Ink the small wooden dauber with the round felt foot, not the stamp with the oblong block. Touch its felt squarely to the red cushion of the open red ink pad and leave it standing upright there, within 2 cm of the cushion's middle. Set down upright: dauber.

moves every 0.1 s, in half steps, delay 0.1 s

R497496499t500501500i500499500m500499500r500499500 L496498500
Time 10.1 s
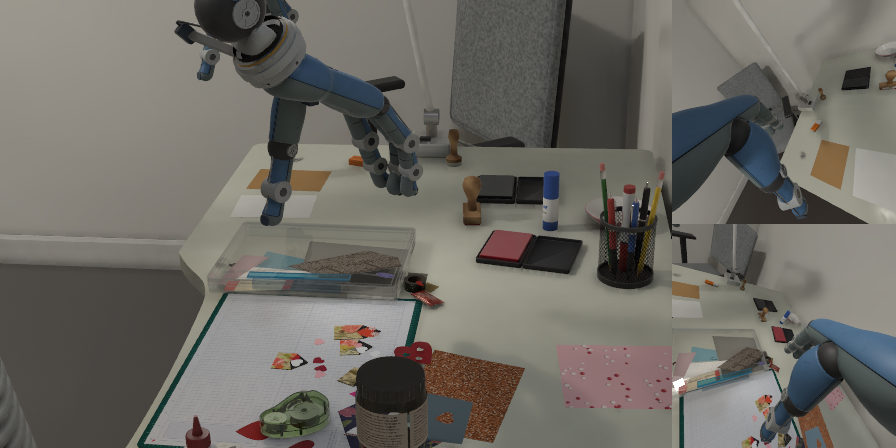C524 R497640594500600500581500558154t526483696i537667699m507668700r478668694e440472548 L458636748500600500418500442154t526517696i537333699m507332700r478331694e359486711

R500496509t500509502i500491501m500491500r500491500 L493500499
R504498522502500499500t500512502i500487501m500488500r500488500
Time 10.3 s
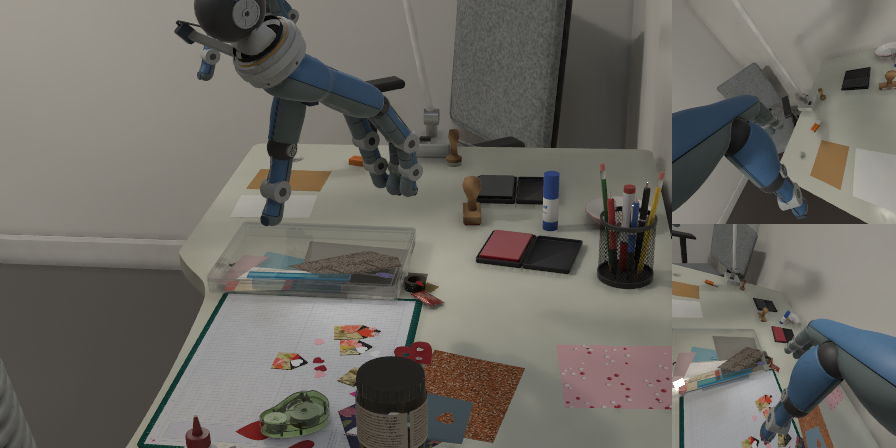C524 R497640594500600500581500558154t526484697i537665699m507667700r478667694e440472548 L458636748500600500418500442154t526517696i537333699m507332700r478331694e360486710

R511498544505502497500t500515501i500487500m500488500r500488500
R519498564508502494500t500511500i500488500m500488500r500488500 L494500501
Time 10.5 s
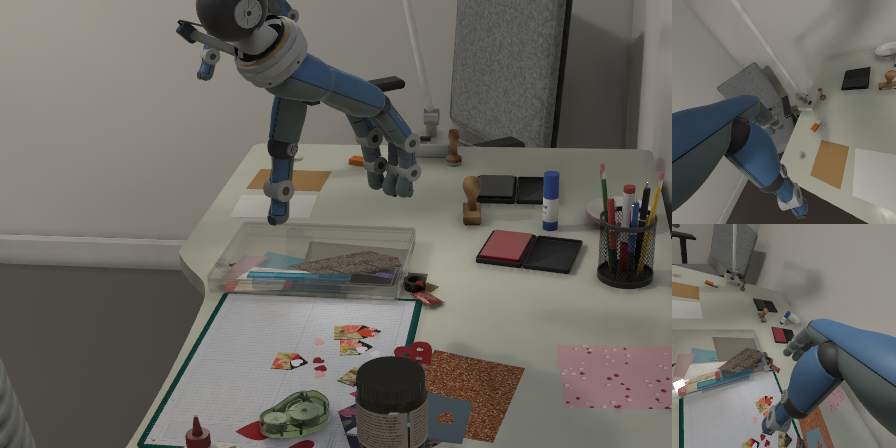C524 R498640596500600500581500558137t527493698i537655700m507657700r478658694e440472549 L458636747500600500418500442154t526517696i537333699m507332700r478331694e360486710

R527498587510504493500t500509499i500488500m500488500r500488500
R534500608510502493500t500510500i500487500m500488500r500488500
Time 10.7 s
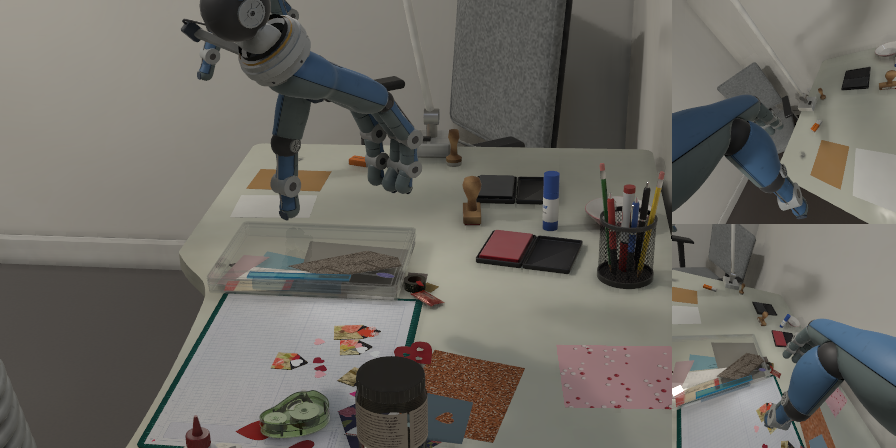C524 R499640601501600503582498557121t527501698i537647700m507650700r478650694e441473552 L458636748500600500418500442154t526517696i537333699m507332700r478331694e360486710

R539502624510502493500t500512500i500488500m500488500r500488500
R541502632510502493500t500512500i500488500m500488500r500488500
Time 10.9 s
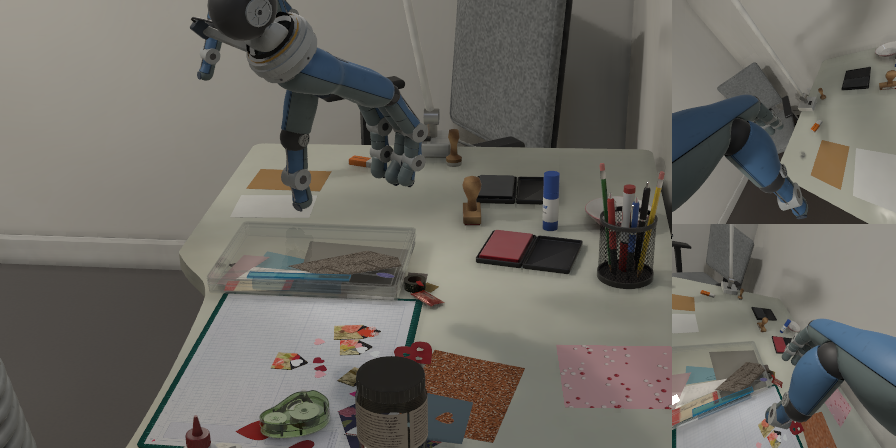C524 R502640609503600505582495556106t527508698i537638700m507642700r478642694e442474558 L458636748500600500418500442154t526517696i537333699m507332700r478331694e360486710

R542502633512502492500t500510500i500488500m500488500r500488500
R541502636512504492500t500509500i500488500m500488500r500488500
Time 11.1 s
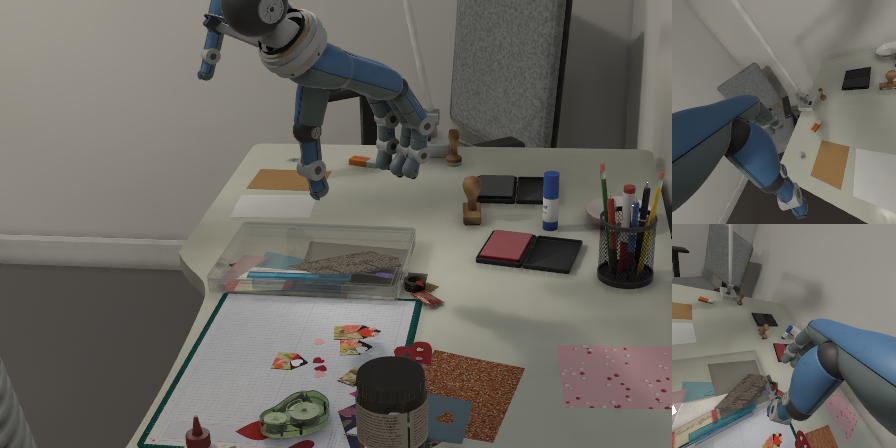C524 R506641620504600507583493556091t527516698i537630700m507634700r478634694e444477565 L458636748500600500418500442154t526517696i537333699m507332700r478331694e360486710

R542502635513504491500t500510500i500488500m500488500r500488500
R542502638513502491500t500509500i500495500m500488500r500489500
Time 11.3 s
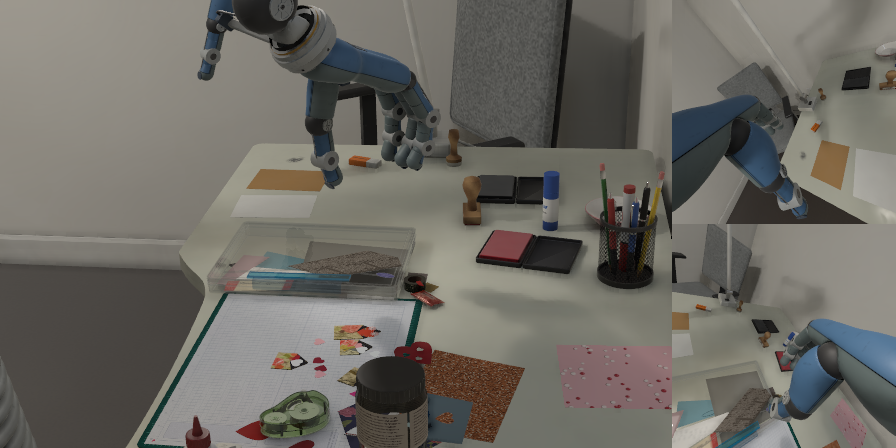C524 R510641630505599509583491555077t527521698i537622700m507626700r478626694e444479573 L458636748500600500418500442154t526517696i537333699m507332700r478331694e360486710

R542502638513502491500t500509500i500495500m500495500r500495500
R542504635513502491500t500498500i500499500m500500499r500496500
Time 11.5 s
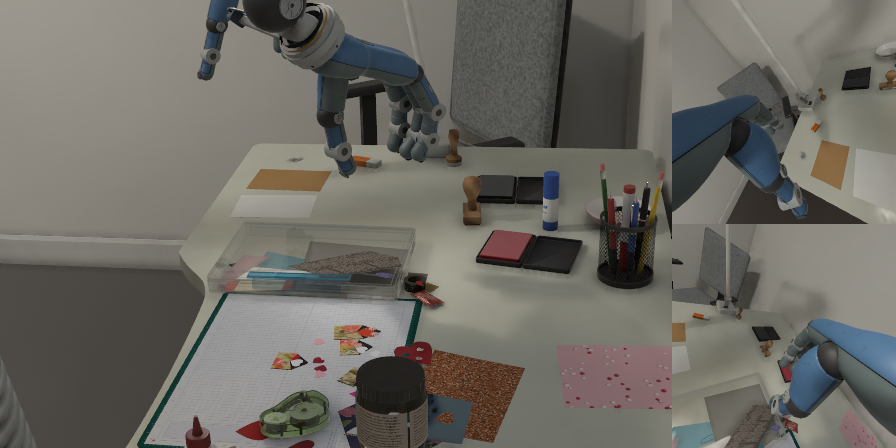C524 R513642641507599512583488554065t527527698i537618700m507618700r478619694e445482580 L458636748500600500418500442154t526517696i537333699m507332700r478331694e360486710

R542504635513504491500t500504499i500494499m500498499r500498500
R542506635513504491500t500504500i500499500m500497500
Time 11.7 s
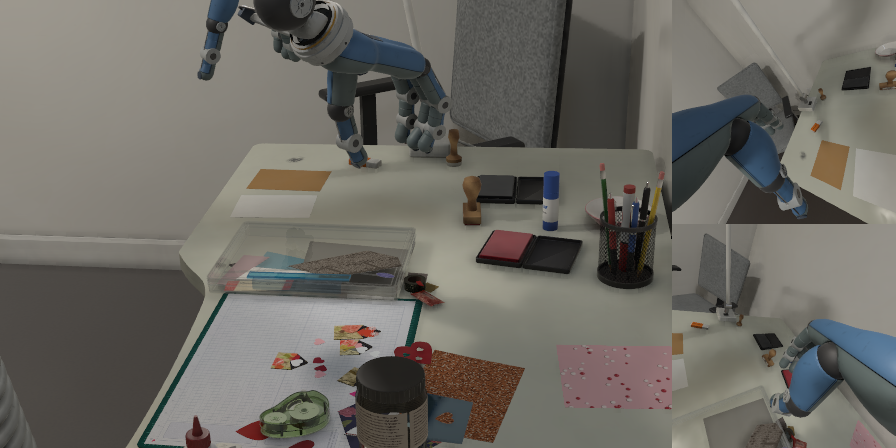C524 R517643652508599515584485553064t526527698i537617700m507619699r478617694e446485587 L458636748500600500418500442154t526517696i537333699m507332700r478331694e360486709

R542506635513504491500
R542506635512502492500t500503500i500499500m500500501
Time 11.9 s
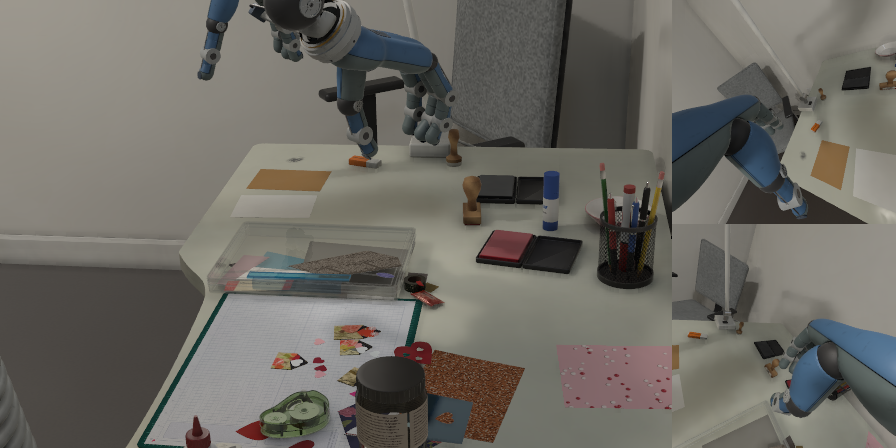C524 R521643663510598518584483551058t527532698i537615699m507616699r478617694e446489594 L458636748500600500418500442154t526517696i537333699m507332700r478331694e360486709

R542508635512502492500t500511498i500495499m500498499
R542508635513502489500t500501500i500501500m499500500
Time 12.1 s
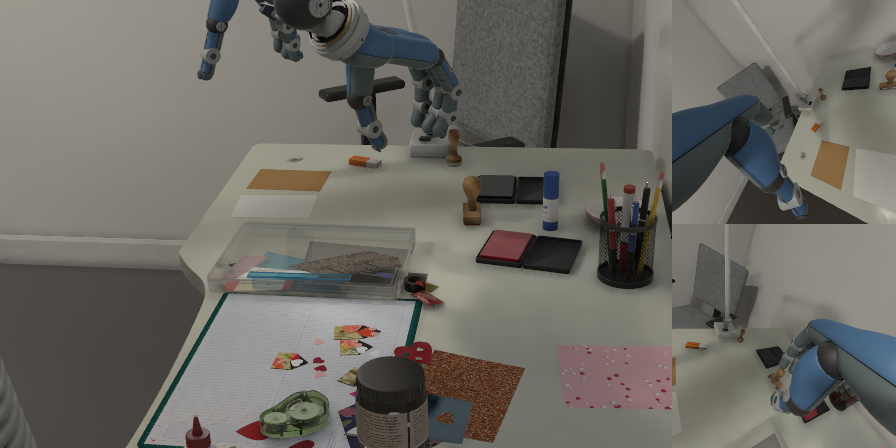C524 R524644673511597520584480550056t527533698i537614699m507616700r478616694e446493600 L458636748500600500418500442154t526517696i537333699m507332700r478331694e360486709

R542510635513504489500m500500501
R542512635513504489500m500501501
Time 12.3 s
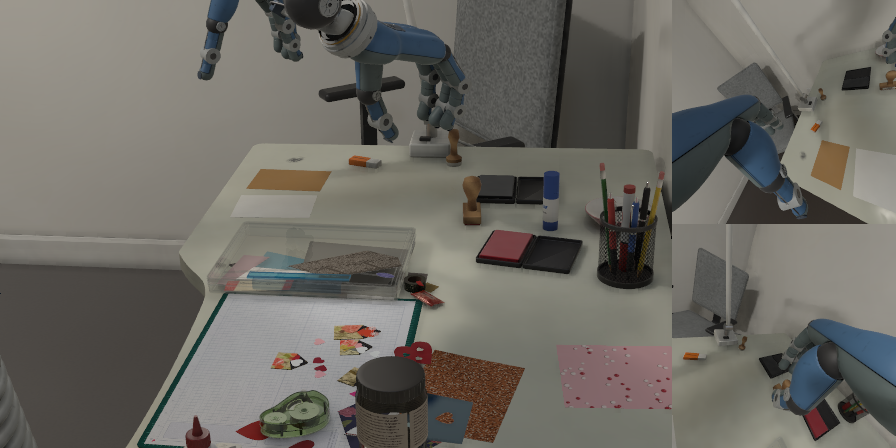C524 R528646684512597522584478549052t527537697i537614699m507615699r478616694e446498606 L458636748500600500418500442154t526517696i537333699m507332700r478331694e360485709

R542512635513504489500
R543514633513504489500
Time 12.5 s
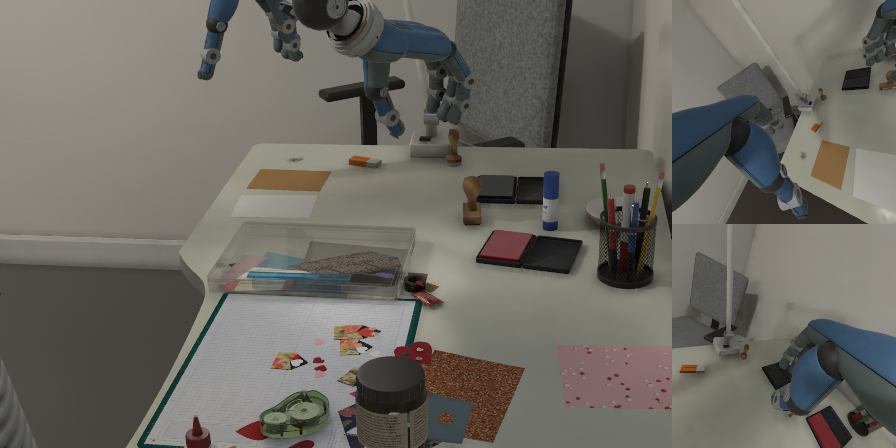C524 R531647695514596525584476548056t527534698i537615699m507616700r478616694e445504613 L458636748500600500418500442154t526517696i537333699m507332700r478331694e360485709

R543518633514504488500
R542520631514504488500
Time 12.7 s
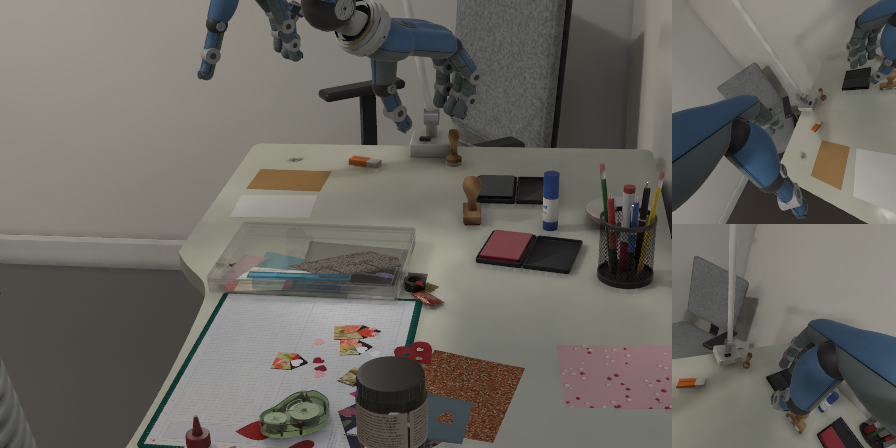C524 R535648706515595527584473547056t527534698i537616699m507616700r478616694e445511619 L458636748500600500418500442154t526517696i537333699m507332700r478331694e360485710

R544526630514504488500
R543530628514504488500
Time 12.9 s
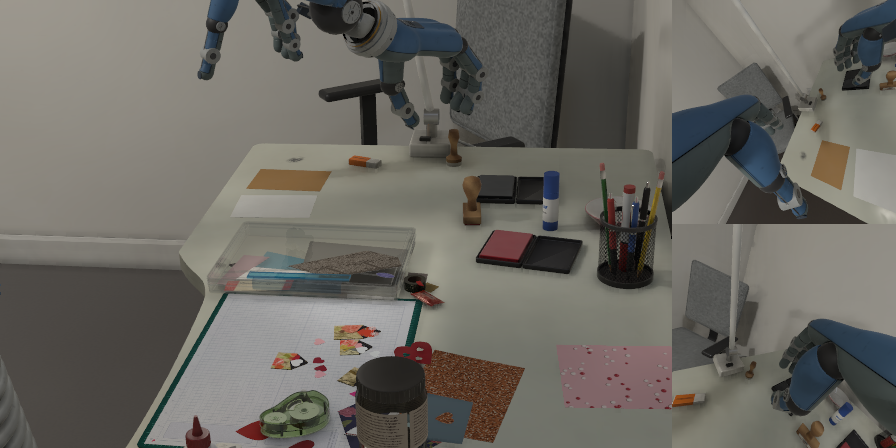C524 R539651716517594530584471545056t527534698i537616699m507616700r478616694e444518625 L458635748500600500418500442154t526517696i537333699m507332700r478331694e360485710

R540534621513504489500
R534536610513504489500
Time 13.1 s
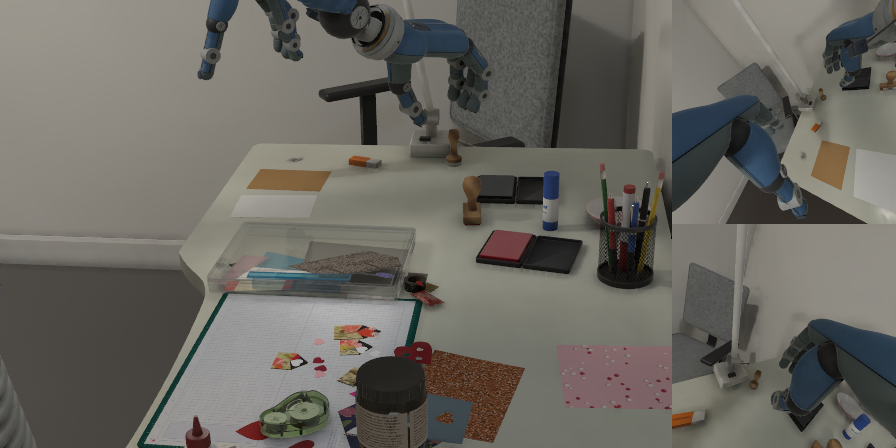C524 R543653727518593532584469544056t527534698i537616699m507616700r478616694e443528630 L458635748500600500418500442154t526517696i537333699m507332700r478331694e359485710

R528536593
R522534576
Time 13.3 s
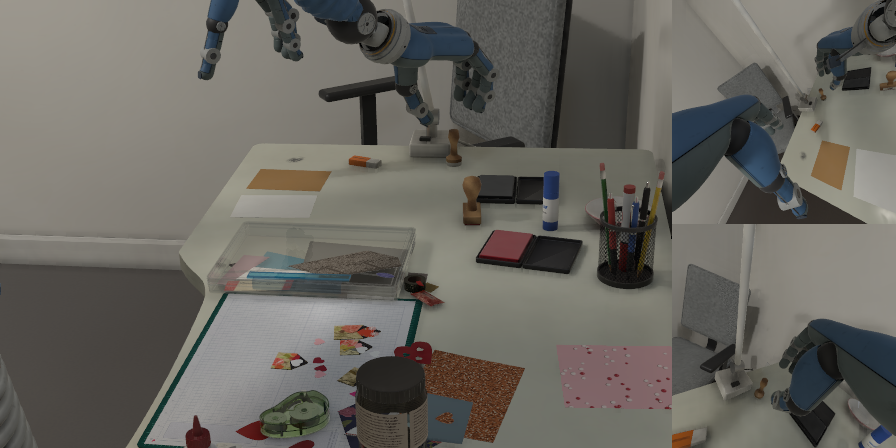C524 R546657735519592534585467542056t527534698i537616699m507616700r478616694e442539635 L458635748500600500418500442154t526517696i537333699m507332700r478331694e359485710

R514530556505502491500
R506526539
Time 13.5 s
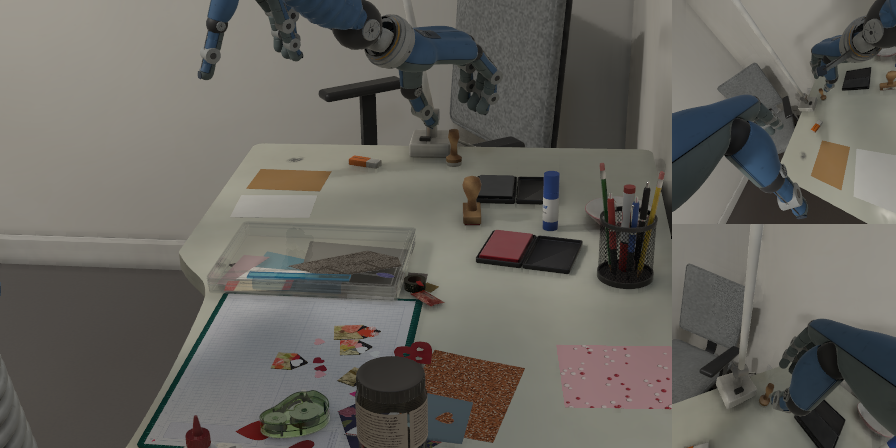C524 R548660742519592535585466541056t527534698i537616699m507616700r478616694e440549638 L458635748500600500418500442154t526517696i537333699m507332700r478331694e359485710

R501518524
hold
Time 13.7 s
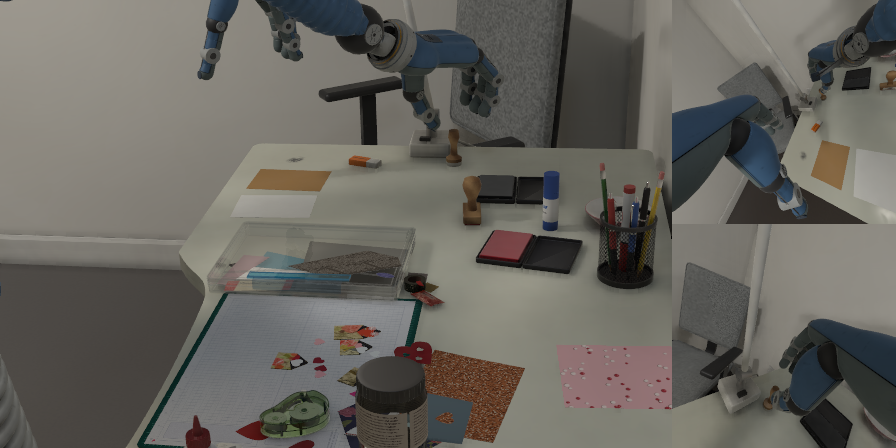C524 R549663745520592535584466541056t527534698i537616699m507616700r478616694e438557640 L458635748500600500418500442154t526517696i537333699m507332700r478331694e359485710

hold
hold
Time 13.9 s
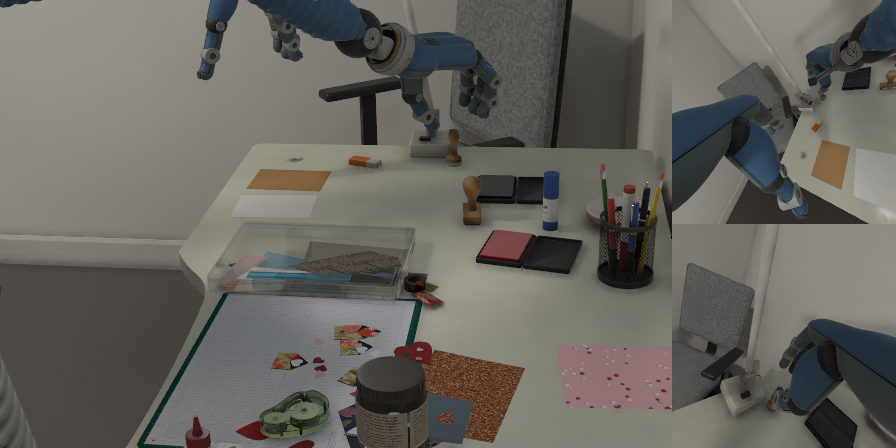C524 R549664747521591535584464541056t527534698i537616699m507616700r478616694e437562642 L458636748500600500418500442154t526517696i537333699m507332700r478331694e359485710

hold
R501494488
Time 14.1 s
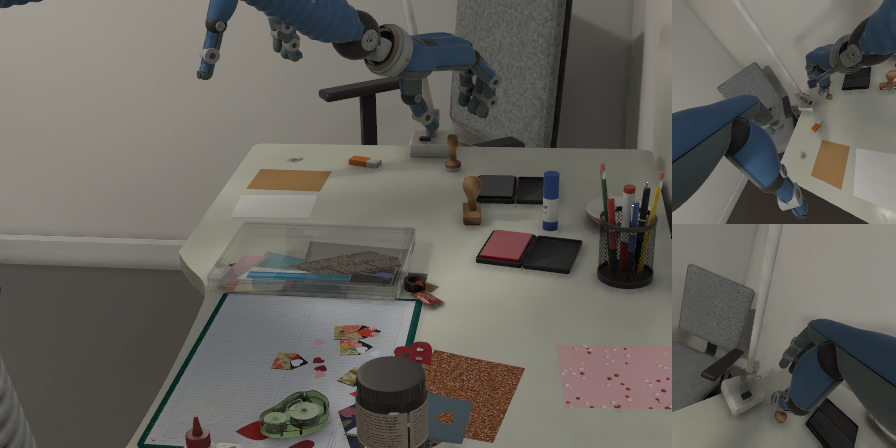C524 R548664748522591536584464541056t527534698i537616699m507616700r478616694e436563642 L458636748500600500418500442154t526517696i537333699m507332700r478331694e359485710

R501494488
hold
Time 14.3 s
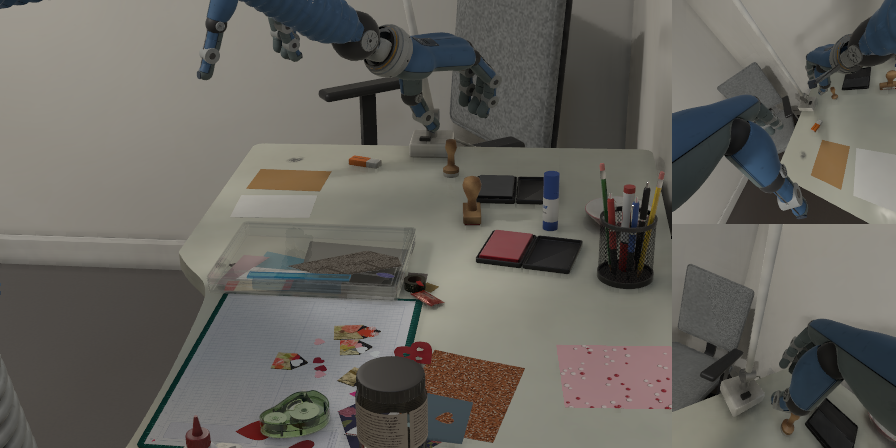C524 R549664747523591536584463541056t527534698i537616699m507616700r478616694e436563642 L458636748500600500418500442154t526517696i537333699m507332700r478331694e359485710

R498488483498498501500t500501500m500499500r500496500
R497480475494496501500t500505499i500498500m500498499
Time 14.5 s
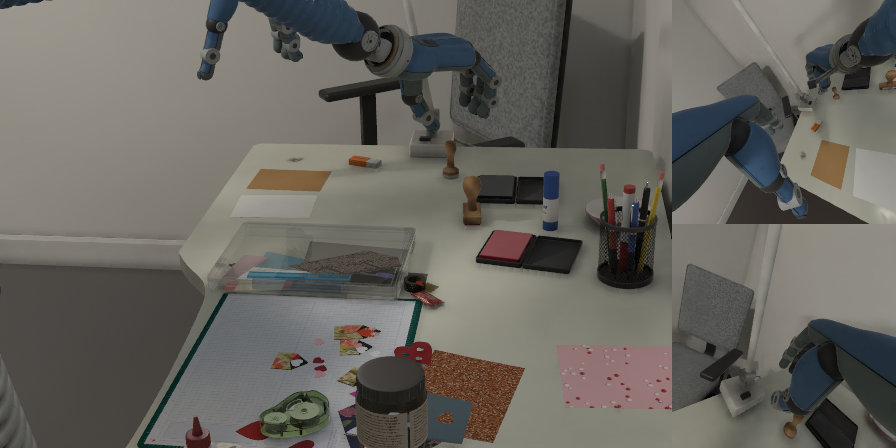C524 R549664747523591536584463541056t527534698i537616699m507616700r478616694e436563642 L458636748500600500418500442154t526517696i537333699m507332700r478331694e360485709

R495476458487492502500t500504500i500497500m500496500
R491476442479488503500t500503500i500496500m500496500r500498500
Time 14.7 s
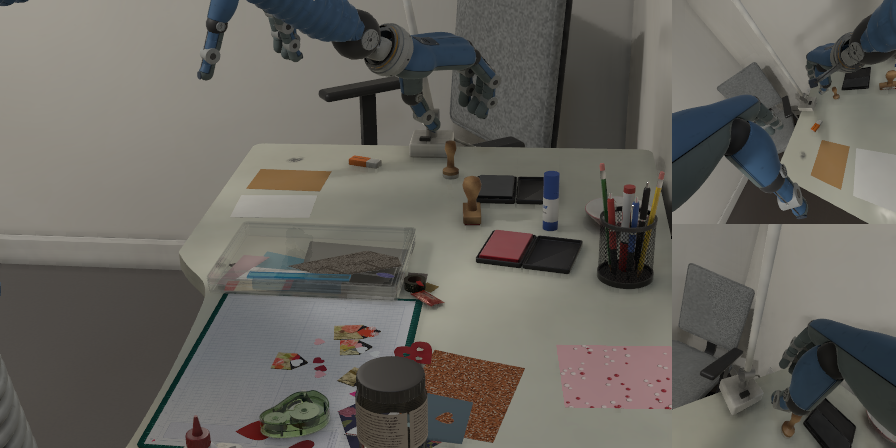C524 R549663746522591534583464542052t527537698i537615699m507615699r478613694e436561642 L458636748500600500418500442154t526517696i537333699m507332700r478331694e360485709

R489494432474486506500i500499500m500499500r500499500
R490516434472484507500t500503500i500498500m500499500
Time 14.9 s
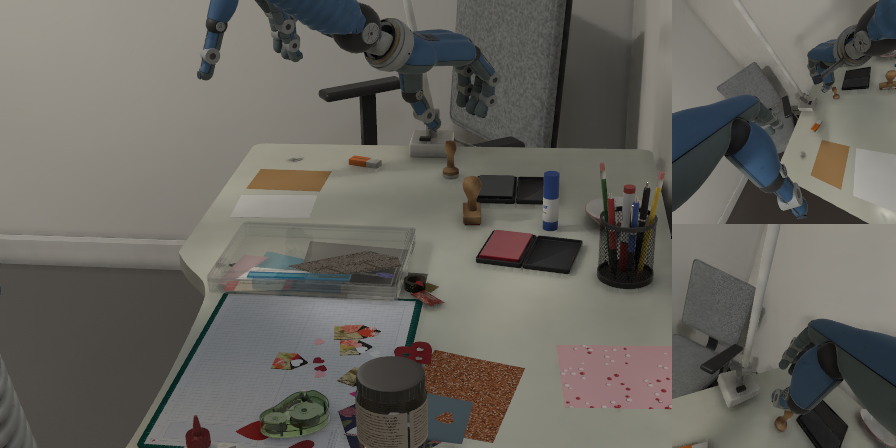C524 R548662742522593530582466546048t527538698i537612699m507612700r478612694e438555641 L458636748500600500418500442154t526517696i537333699m507332700r478331694e360485709

R491540451470482508500t500499500i500501500r500498500
R496556469470482506500t500502500i500498500m500498500
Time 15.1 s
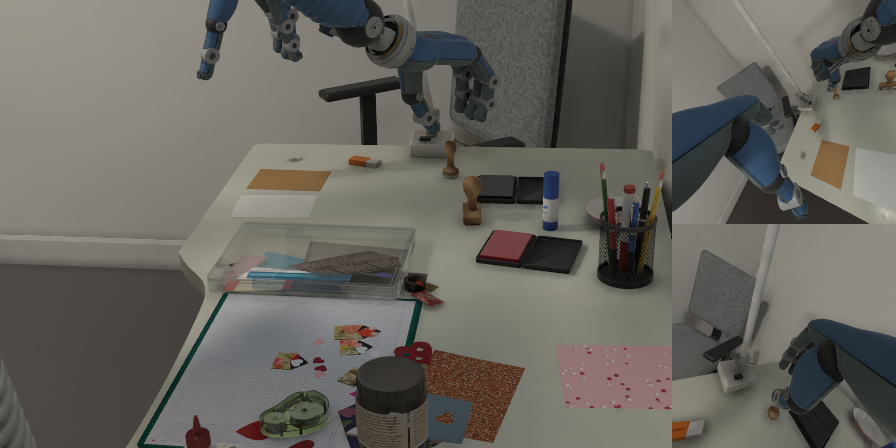C524 R547663737519595524580471552047t527539698i537612699m507612700r478612694e440550639 L458636748500600500418500442154t526517696i537333699m507332700r478331694e360485709

R497558486472484507500t499502500i500497500m500497500r500497500
R496554493478488504500t500504500i500496500m500495500r500496500
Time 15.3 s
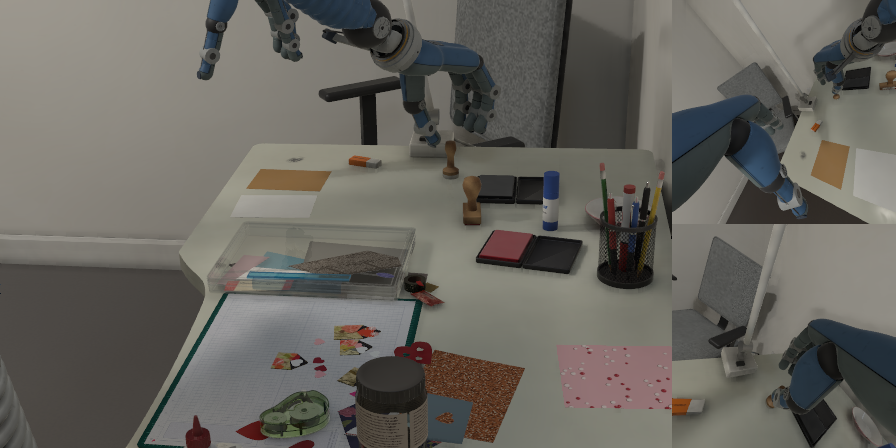C524 R547668734516597516578478559046t527539698i537611699m507611700r478610694e442553637 L458636748500600500418500442154t526517696i537333699m507332700r478331694e360485710

R495546494485492501500t500509500i500490500m500495500r500495500
R493538495493494499500t500504500i500496500m500495500r500495500
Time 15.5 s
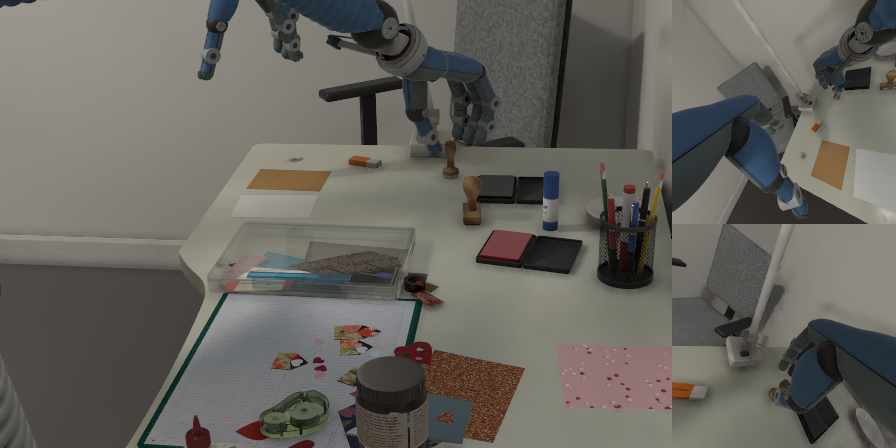C524 R547673734513599510576484563040t527542698i537608700m507607700r478607694e443560637 L458636748500600500418500442154t526517696i537333699m507332700r478331694e359485710

R493530495t500510500i500490500m500488500r500489500
R495522494t499500500i500499500m500499500r500494500
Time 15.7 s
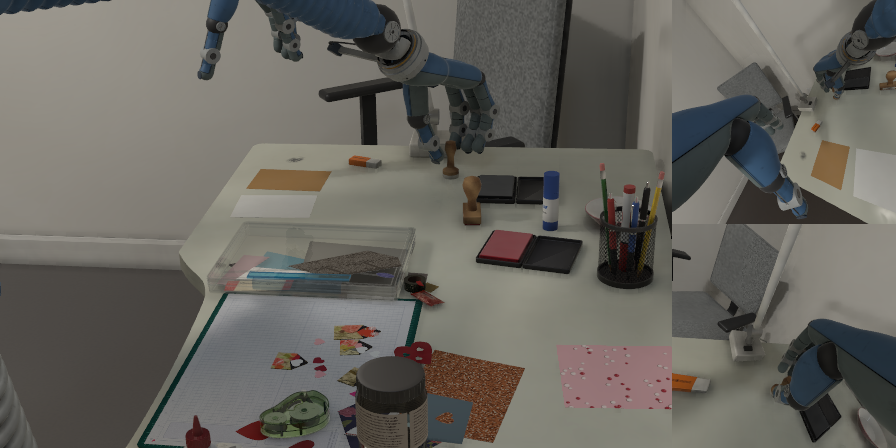C524 R546677734513599507575485564031t527546698i537603700m507604700r478604694e443566637 L458636748500600500418500442154t526517696i537333699m507332700r478331694e359485710

R496514493t500503499i500497499m500500499r500495500
Rt500503500i500495500m500496500r500498500
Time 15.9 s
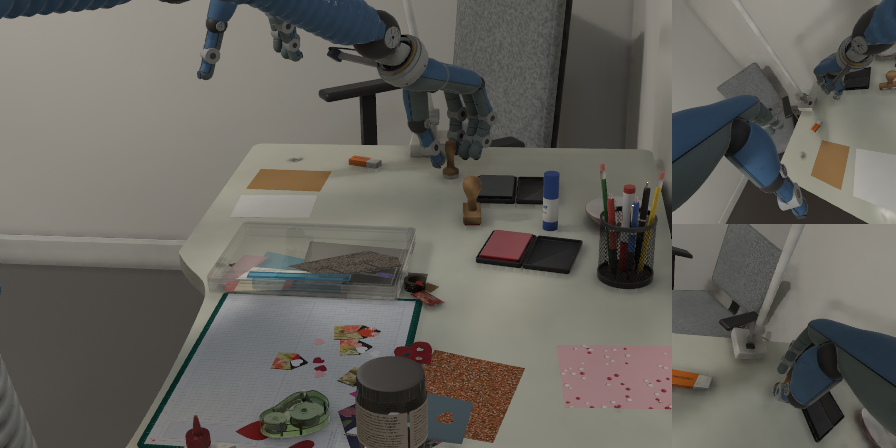C524 R546679734513599507575485565026t527549698i537600700m507601700r478598694e443569636 L458635748500600500418500442154t526517696i537333699m507332700r478331694e359485709

Rt500503500i500496500m500495500
Rt500503500i500496500m500495500
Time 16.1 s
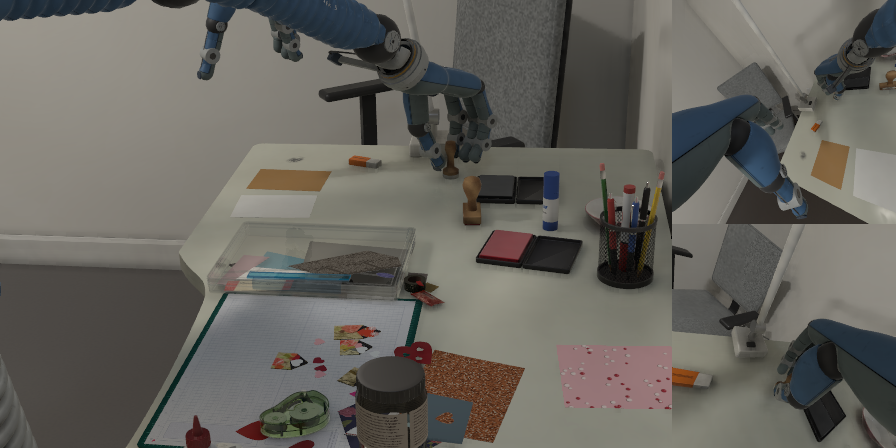C524 R547680734513599508575485565021t527551698i537597700m507598700r478596694e443571636 L458636748500600500418500442154t526517696i537333699m507332700r478331694e359485709

Rt499500500i501500500m500499500
Rt500503500i500498500
Rt500499500i500501500
R495494489t500503500i500498500m500498500r500494500
R496492487t500504500i500496500m500495500r500495500
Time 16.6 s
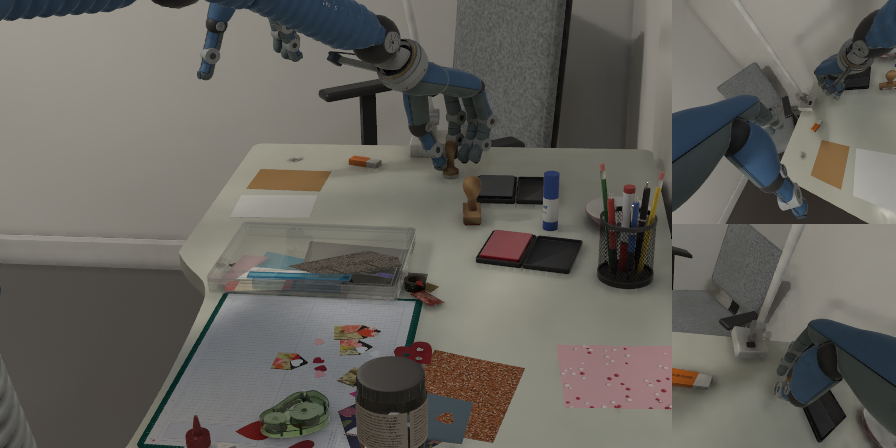C524 R547680734514599508575484564016t527553698i537595699m507596700r478596694e443571636 L458636748500600500418500442154t526517696i537333699m507332700r478331694e360485709

Rm500495500r500495500
R496490487t500504500i500496500m500495500r500495500
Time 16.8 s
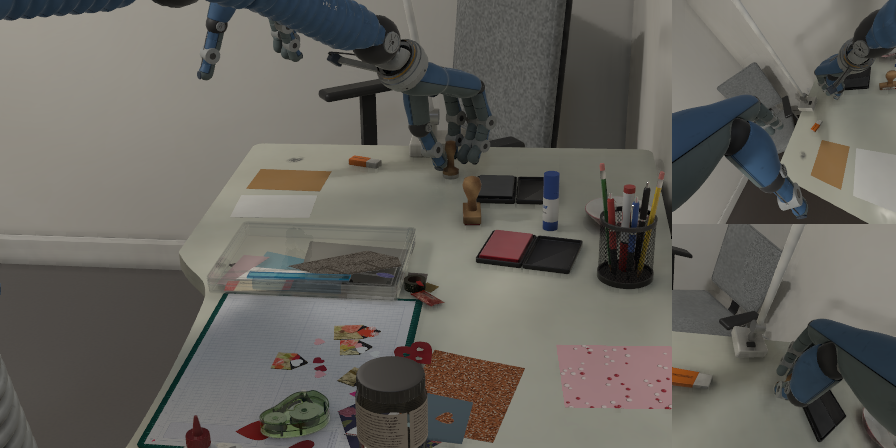C524 R547680734514599508575484564013t527555698i537594700m507594700r478592694e443570636 L458636748500600500418500442154t526517696i537333699m507332700r478331694e360485709

Rt500504500i500496500m500495500r500495500
R496492491i500496500m500495500r500495500
